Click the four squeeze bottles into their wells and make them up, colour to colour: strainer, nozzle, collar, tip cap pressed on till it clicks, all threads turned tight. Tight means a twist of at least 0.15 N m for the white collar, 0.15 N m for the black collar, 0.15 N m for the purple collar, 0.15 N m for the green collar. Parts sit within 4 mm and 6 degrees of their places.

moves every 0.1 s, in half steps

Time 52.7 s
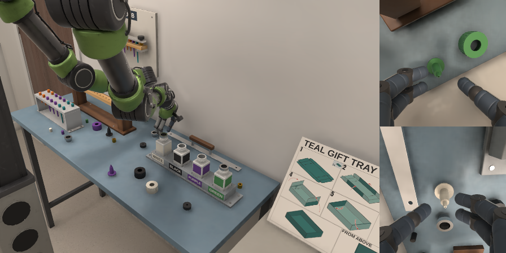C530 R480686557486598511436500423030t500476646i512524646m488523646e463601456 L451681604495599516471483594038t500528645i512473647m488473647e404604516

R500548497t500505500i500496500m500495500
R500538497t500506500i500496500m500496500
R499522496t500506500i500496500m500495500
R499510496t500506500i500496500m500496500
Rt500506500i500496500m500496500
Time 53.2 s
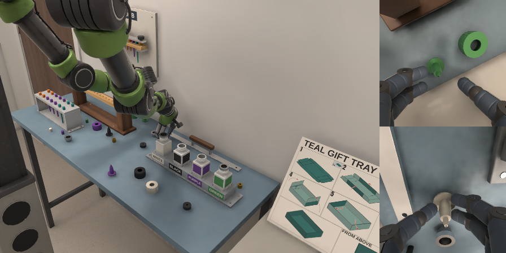C530 R480692557486598511436500423017t500484646i512519646m488517646e463599460 L451681604495599516471483594038t500528645i512473647m488473647e404604516

Rt500506500i500496500m500495500
Rt500506500i500496500
Rt500506500i500496500m500495500
Rt500500499i500496500m500501500
R500494497t500503499i500499500m500498500
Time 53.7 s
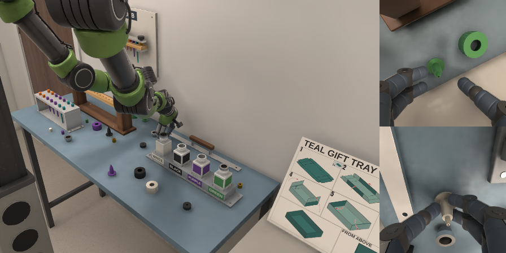C530 R480692557486598511436500423008t500489646i512514647m488514647e463598460 L451681604495599516471483594038t500528645i512473647m488473647e404604516

R500468494t500506497i500497499m500496498
R501436490m500495498
R502402472501498499500t500505498
R502380449m500496499
R502374424
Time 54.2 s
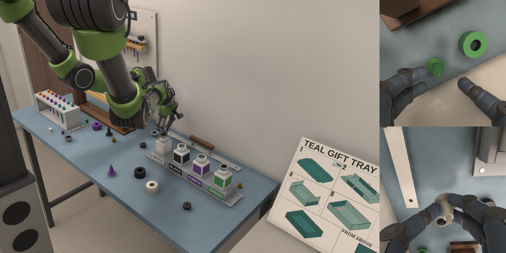C530 R480680554487599511437501423007t500491646i512515647m488514647e462605451 L451681604495599516471483594038t500528645i512473647m488473647e404604516

R501378404500496500500t500505498i500496498
R503390388499496501500t500506498m500495498
R504404378
R504424378
R504446387499498501500
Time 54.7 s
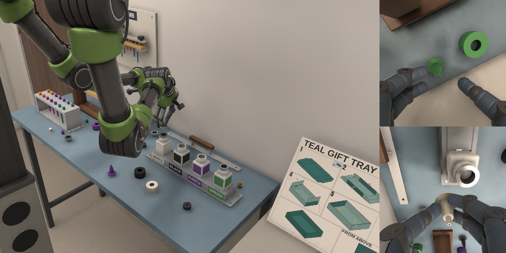C530 R481658532487598511438501421006t500491646i512515646m488514647e459613429 L451681604495599516471483594038t500528645i512473647m488473647e404604516

R503480414
R501508445
R500518472
hold
hold
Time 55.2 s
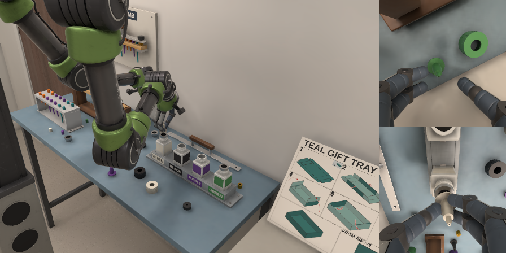C530 R481658523486598511439500421006t500491646i512515646m488514647e458615419 L451681604495599516471483594038t500528645i512473647m488473647e404604516

R500502497
hold
hold
hold
R499504501494500497500
R500508503490500496500
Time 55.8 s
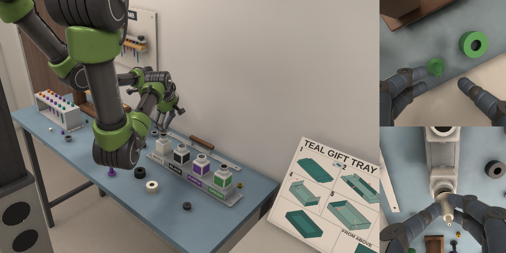C530 R481659523487599510439499421006t500491646i512515646m488514647e458615419 L451681604495599516471483594038t500528645i512473647m488473647e404604516

R499514504490500496500
R500516503
R499518499496500499500
R499514499
hold
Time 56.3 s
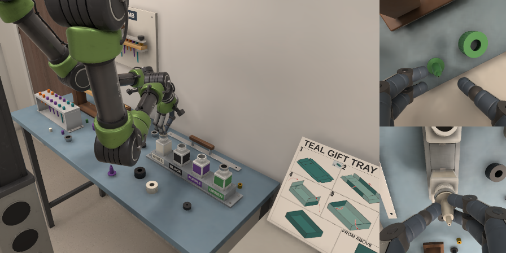C530 R481662523488599505439497421006t500491646i512515646m488514647e458615422 L451681604495599516471483594038t500528645i512473647m488473647e404604516

R500504497
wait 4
R499500499
hold
hold
R499502499500498500500t500503499i500497499m500496499 L500512497t500496500i500505500m500506500
Rt500501500i500499500m500499500 L500526497
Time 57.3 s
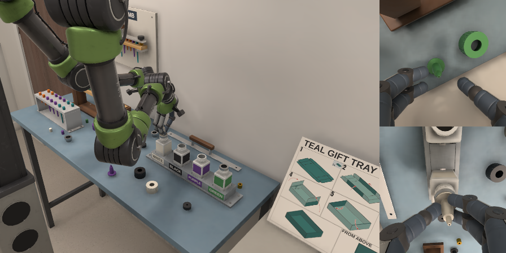C530 R481662523488599505439497421006t500491646i512515646m488514647e458615422 L451682604495599516471483594035t500527645i512475647m488475647e404604516

Rt500499500i500501500m500501500 L500544497t500496500i500505500
Rt500497500i500502500m500502500 L500550497t500496500i500505500m500506500
Rt500496500i500504500m500504500 L499548499t500496500i500505500m500506500
R500498497t500494500i500505500m500505500 L497538497t500496500i500505500m500506500
R500480494t500485500i500516501m500514500 L499522499t500496500i500505500m500506500
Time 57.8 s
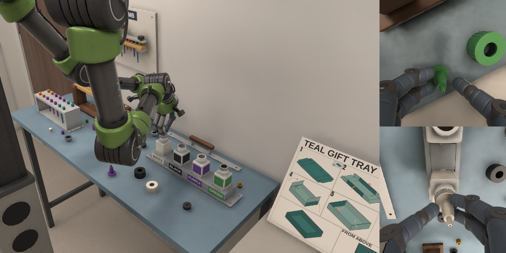C530 R481663523488599505439497421016t500486646i512518646m488518647e458615422 L451691604495599516471483594021t500521645i512482647m488483647e408601519

R503464489t500478500i500527500m500520500 L499510496t500496500i500505500m500506500
R509474467500502497500t500479500i500522500 Lt500496500i500505500m500506499
R518502442499504496500i500510500m500510500 Lt500496500i500505500m500506500
R513532409497508492500i500499500 Lt500496500i500505500m500506500
R505548385496510490500i500497500 Lt500496500i500505500
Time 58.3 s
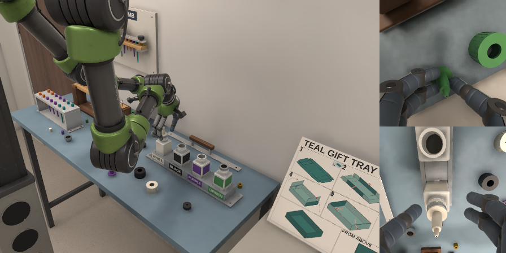C530 R483662514491599504437498422057t500463646i512538647m488536647e457616416 L451692604495599516471483594009t500516645i512489647m488490647e408600520

R487554370496510490500 Lt500501500i500505500m500500499
R474554363496510490500i500499500 L499496496i500505500
R461556365494510492500 L505484489500502500500t500497499i500501499m500504498
R456558368496508493500 L514470474t500493498i500501499m500506499
R454568378496508493500 L532462447500508500500t500494499
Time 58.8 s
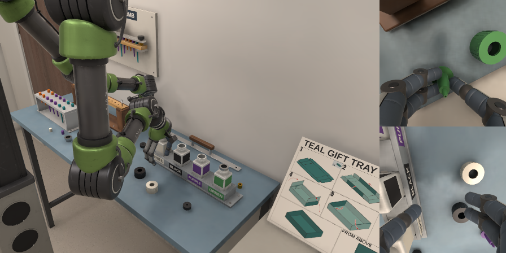C530 R478673488497600502432499427057t500463646i512537647m488536647e452615392 L452690602495599516471483594007t500515645i512490647m488492647e407601518

R457576389497506494500 L551460419500510500500m500504499
R468578418497506494500 L566460394500516500500i500503499
R478570448 L576460381500520500500
R490548476 L579462373500522500500t500496498m500505498
L580462372500524500500t500495498i500504498
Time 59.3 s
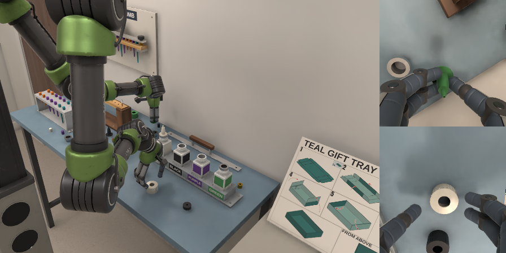C530 R473686475500600500430500429057t500463646i512537647m488536647e452612378 L464683583496598517481482597007t500515646i512490647m488492647e404608505

L580464372500526500500m500506498
R499502499 L580462372499528499500
L580462372499530499500
L579462370499532499500
L579462370500532500500
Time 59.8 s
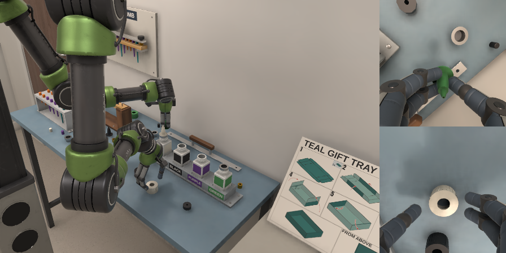C530 R473687475500600500430500429057t500463646i512537647m488536647e452612378 L481676558500598518500482598006t500515645i512491646m488492647e403610495

L579462370500532500500
L580462372500532500500
L580462372499534499500
L580462372497534500500
L580462372497534500500
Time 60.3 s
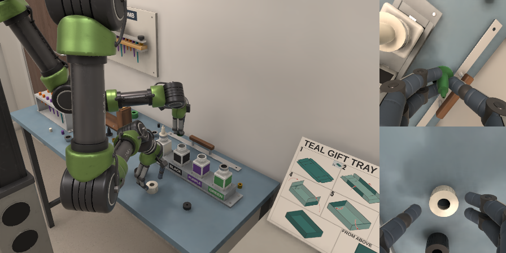C530 R473687475500600500430500429057t500463646i512537647m488536647e452612378 L498668530504598517524482595006t500515645i512491646m488492647e407610488

L580462372500532500500
L577462372500532500500
L579462370499530499500
L580462372499530499500t500497499i500502499m500504498
L580462372499528499500
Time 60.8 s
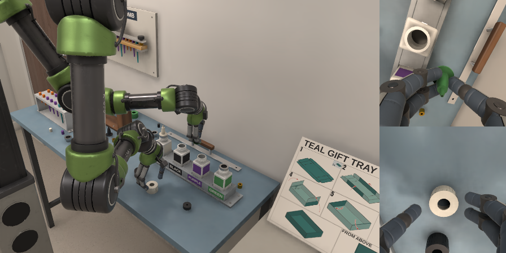C530 R473687475500600500430500429057t500463646i512537647m488536647e452612378 L515661505507598516544482588006t500515645i512491646m488493647e415606481

L579462373500528500500
L579462373500526500500
L579464373499524499500
L575476377499520499500
L566490389497516500500
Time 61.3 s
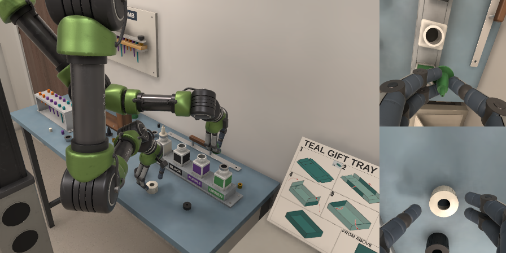C530 R473687475500600500430500429057t500463646i512537647m488536647e452612378 L531654480510598515558482580006t500515645i512490646m488493647e428598473

L548512419
L529528450500508500500t500496499
L511528477m500505498
Li500503499
Lt500495498
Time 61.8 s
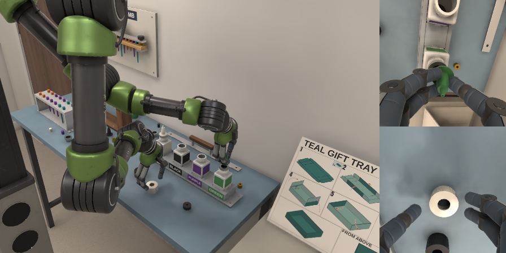C530 R473687475500600500430500429057t500463646i512537647m488536647e452612379 L536658472510598514561482577006t500515645i512490646m488493647e436591467

L496500499499500499500
hold
L497498500
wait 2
R494498503 L496496504
hold
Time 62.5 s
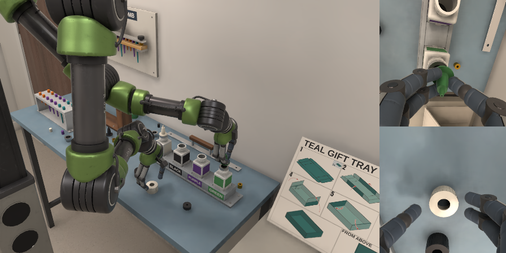C530 R473687475500600500430500429057t500463646i512537647m488536647e452612379 L536658472511598514561483577006t500515645i512490646m488493647e436591468

hold
hold
hold
L497500500483500509500
L499502499469500517500
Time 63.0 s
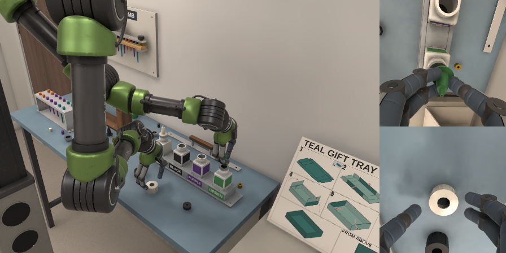C530 R472687475500600500430500429057t500463646i512537647m488536647e452612379 L536659472509599510561487578006t500515645i512490646m488493647e436591468

L499502501468500519500
L499506501476500513500
L497510500
L496514499
L496514499
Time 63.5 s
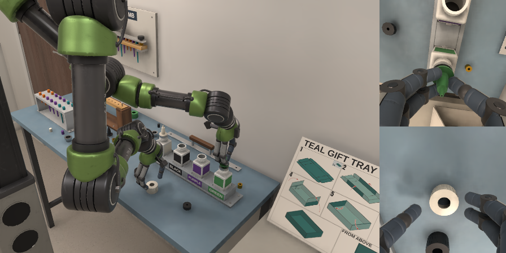C530 R473687475500600500430500429057t500463646i512537647m488536647e452612379 L536660472501600497562501579006t500515645i512490646m488493647e440588471

L496514499500500500500
hold
hold
hold
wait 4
L496500499
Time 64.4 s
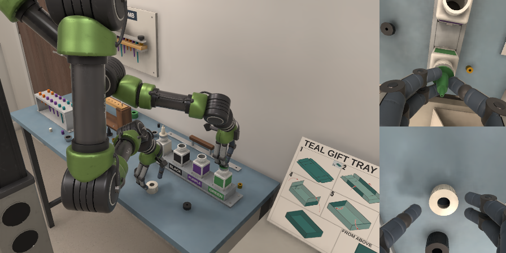C530 R472687475500600500430500429057t500463646i512537647m488536647e452612379 L536662472501600497562501579006t500514645i512490646m488493647e441587471

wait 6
Lt500498499i500502499m500504498
L497500500500498500500t500499500i500501500m500501500
Lt500501500i500499500m500499500
Lt500502500i500497500m500497500
Lt500504500i500496500m500496500
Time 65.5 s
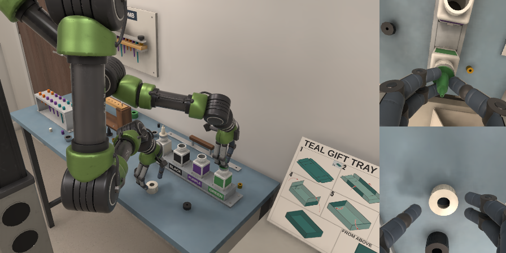C530 R472687475500600500430500429057t500463646i512537647m488536647e452612379 L536662471501600497561502579009t500516645i512489646m488492646e441587471

L497496500t500506500i500492500m500492500
L496472501t500514500i500484500m500480500
L493446504t500514500i500483500m500480500
L480432520500498500500t500509500
L465432542500494500500
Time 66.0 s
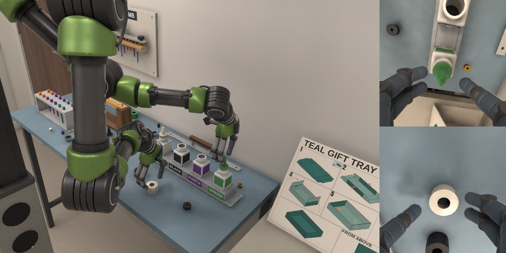C530 R473687475500600500430500429057t500463646i512537647m488536647e452612379 L535655473501600497561502579042t500531645i512471646m488471647e439589472

L443448573500490500500
L427468599500488500500
L414488617500486500500
L408504623501484501500
L406512626501482501500
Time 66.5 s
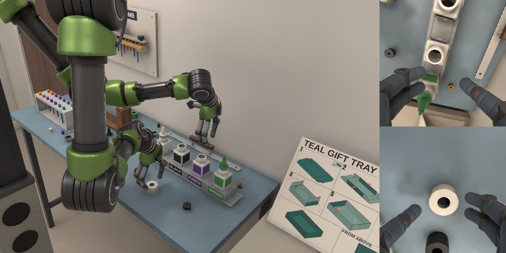C530 R472687475500600500430500429057t500463646i512537647m488536647e452612379 L520651493501600498553501584044t500531645i512470646m488470647e426601479

L406518626501482501500
L407520624501480501500
L407522624501480501500
L407522624501478501500
L407522624501478501500
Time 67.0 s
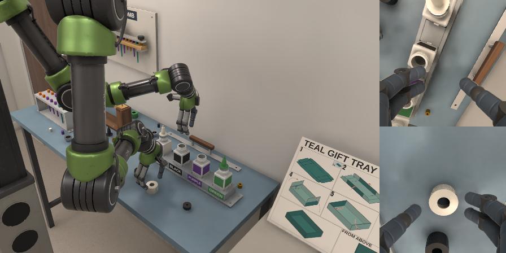C530 R472687475500600500430500429057t500463646i512537647m488536647e452612379 L503655518501600498541502591044t500531645i512470646m488470647e411608487

L407522624503478500500
L407524624503478500500
L407528624503478500500
L408532623501478501500
L411540620501480501500
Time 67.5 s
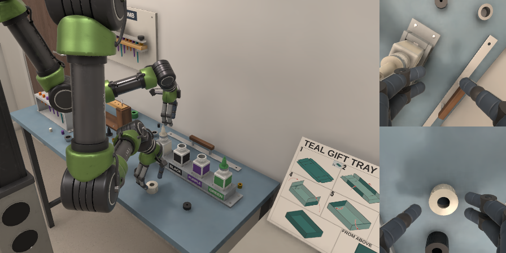C530 R472687475500600500430500429057t500463646i512537647m488536647e452612379 L485660543501600499527501596044t500531645i512470646m488470647e401611492

L413550619501482501500
L415562613501482501500
L421574607501484501500
L432588590501484501500
L445600572503488500500
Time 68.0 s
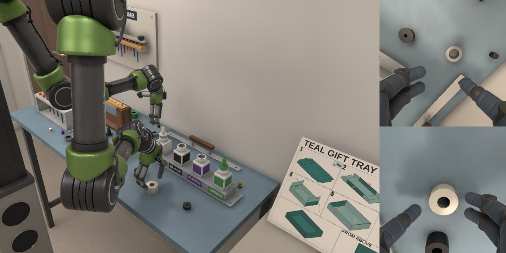C530 R472687475500600500430500429057t500463646i512537647m488536647e452612379 L470675564500600499516501599044t500531645i512470646m488470647e396612497

L464598546503490500500
L479584524
L490556507
hold
hold
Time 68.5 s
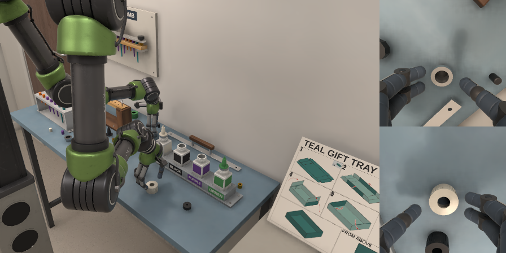C530 R472687475500600500430500429057t500463646i512537647m488536647e452612379 L466688568500600500513500599044t500531645i512470646m488470647e397611500

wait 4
L500498500
hold
L501498501
hold
hold
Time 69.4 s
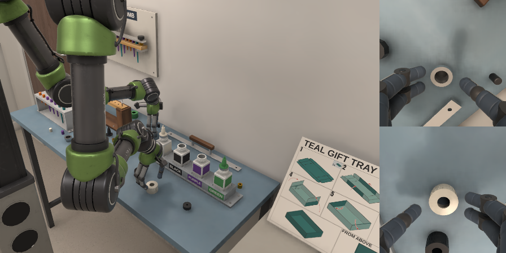C530 R472687475500600500430500429057t500463646i512537647m488536647e452612379 L466688569500600500513500599044t500531645i512470646m488470647e398611500

hold
hold
L500510497t500495500i500504500m500505500
L499522496
L499528496i500504500m500505500
L500524497t500495500i500504500m500505500
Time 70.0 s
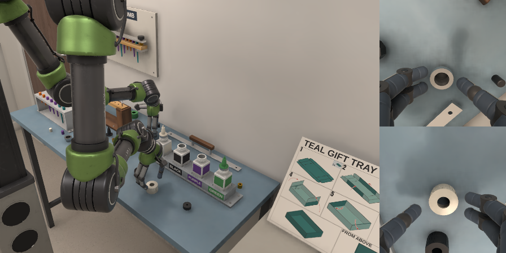C530 R472687475500600500430500429057t500463646i512537647m488536647e452612379 L466691568500600500513500599036t500527645i512473646m488474647e398611500

L499514499t500495500i500504500m500505500
Li500504500m500505500
L499502499t500495500i500504500m500505500
L499496499t500495500i500504500m500505500
L503474494500502500500t500501500i500504500m500502500
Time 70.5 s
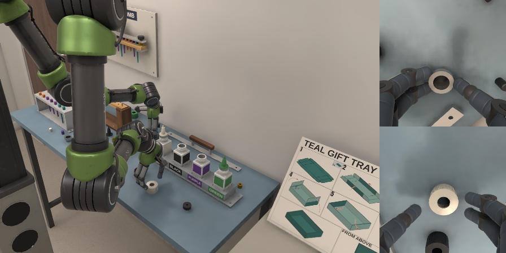C530 R472687475500600500430500429057t500463646i512537647m488536647e452612379 L466693568500600500513500599026t500521645i512477646m488479647e399611501

L511446489500508500500t500498499i500501500
L534420471500518500500t500495498i500503499m500504498
L556406454500528500500t500493498i500502499
L575408434500536500500i500503499
L585418421500542500500i500504499
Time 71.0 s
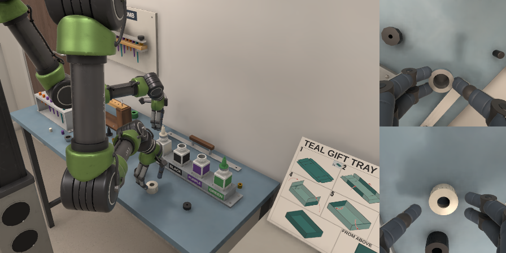C530 R472687475500600500430500429057t500463646i512537647m488536647e452612379 L474679563500600500525500597024t500520645i512478647m488481646e398611498

L586428408500548500500i500505499
L583436400500550500500
L575442389500552500500
L565446382500550500500
L553448373499548499500
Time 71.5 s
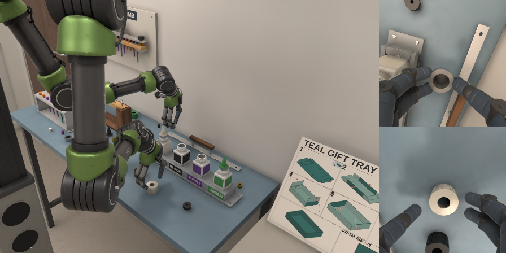C530 R472687475500600500430500429057t500463646i512537647m488536647e452612379 L490666543500600501555500583024t500520645i512478647m488481646e401611493

L545450368499544499500
L535454364499540499500
L528460362499536499500
L521472370499530501500
L517488382499524501500
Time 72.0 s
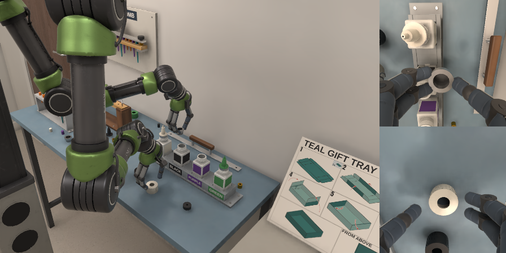C530 R472687475500600500430500429057t500463646i512537647m488536647e452612379 L498658517500600501576499565024t500520645i512478647m488481646e400612487

L510510415499518501500
L505524446
L501524476499506499500
L498516490
hold
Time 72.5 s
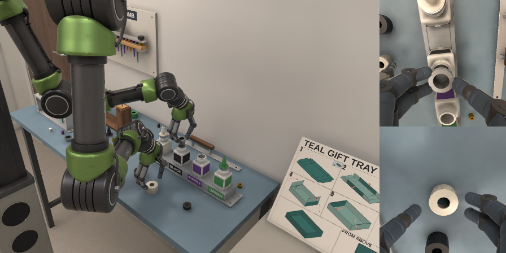C530 R472687475500600500430500429057t500463646i512537647m488536647e452612379 L499661505500600500581500559024t500520645i512478647m488481646e400612484

hold
hold
hold
L500500497504500507500
L501504496507500513500
L501514496507500513500
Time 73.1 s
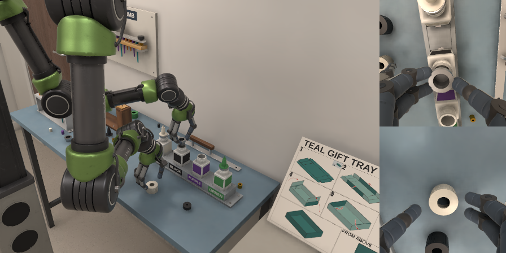C530 R472687475500600500430500429057t500463646i512537647m488536647e452612379 L499661505499600501581501559024t500520645i512478647m488481646e401612484

L500524497506500508500
L499528499
L497526500
L497516500
hold
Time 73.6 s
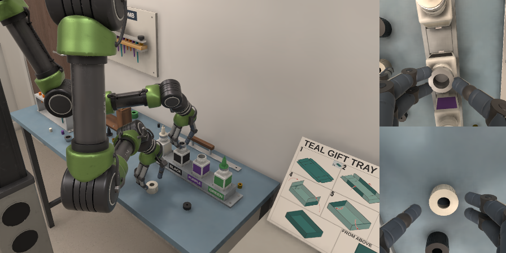C530 R472687475500600500430500429057t500463646i512537647m488536647e452612379 L499666505494600504581503559024t500520645i512478647m488481646e403612484

hold
L499500499
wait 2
Lt500498499i500503499m500501500
L497498500500498500500t500501500i500501500m500501500
Lt500502500i500498500m500498500
Lt500503500i500497500m500497500
